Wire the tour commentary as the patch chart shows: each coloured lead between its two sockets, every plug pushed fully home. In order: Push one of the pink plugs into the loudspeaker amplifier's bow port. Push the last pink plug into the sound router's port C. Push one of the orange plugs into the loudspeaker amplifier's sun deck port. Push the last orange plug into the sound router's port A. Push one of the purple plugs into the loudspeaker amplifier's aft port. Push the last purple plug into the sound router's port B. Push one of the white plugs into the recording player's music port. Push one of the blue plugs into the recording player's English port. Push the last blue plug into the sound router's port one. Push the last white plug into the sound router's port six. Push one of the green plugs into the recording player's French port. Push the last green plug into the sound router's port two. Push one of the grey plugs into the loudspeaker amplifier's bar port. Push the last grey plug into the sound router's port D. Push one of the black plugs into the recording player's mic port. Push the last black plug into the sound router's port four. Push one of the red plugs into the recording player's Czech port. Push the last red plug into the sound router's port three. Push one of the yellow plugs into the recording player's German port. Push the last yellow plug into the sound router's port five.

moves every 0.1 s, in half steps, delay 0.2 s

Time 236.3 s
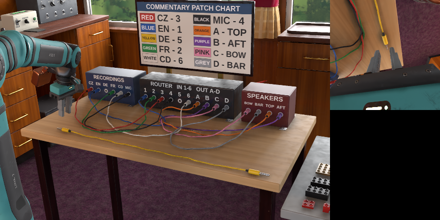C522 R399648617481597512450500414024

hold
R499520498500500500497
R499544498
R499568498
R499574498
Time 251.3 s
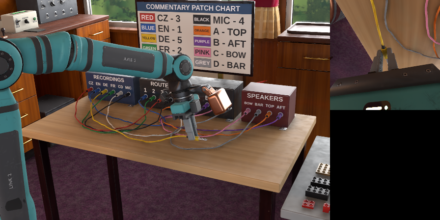C522 R516651563520597489545501589013

R454478602501446502500
R454486603500446500500
R451494602502446500500
R451498602502446500500
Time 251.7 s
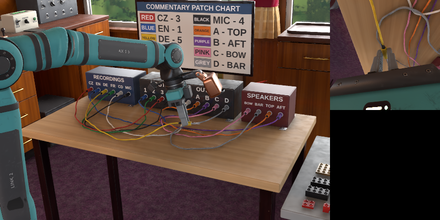C522 R510645577522597496518501598013

R450502602502446502500
R450504602502444502500
R455506604502444502500
R460508607502446500500
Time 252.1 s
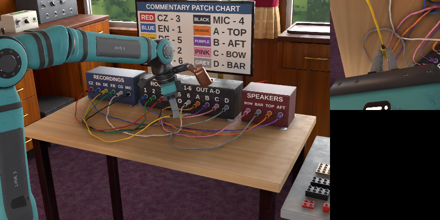C522 R503644593523597502489501599013

R470512608502446501500
R480516609502446501500
R491520609502446501500
R501524608502446501500
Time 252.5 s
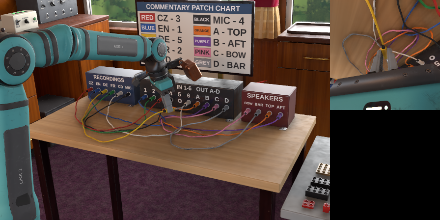C522 R497646611521597509458501591013

R511526607502446501500
R521530603502446501500
R525528593502446501500
R525524578500446500500
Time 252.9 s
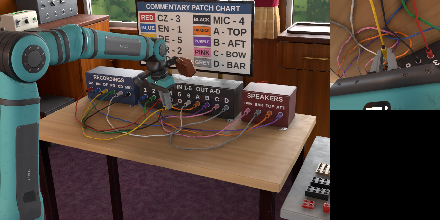C522 R497649627517598514434500575013

R520518557500452500500
R514512540502460499500
R509506523503474501500
hold
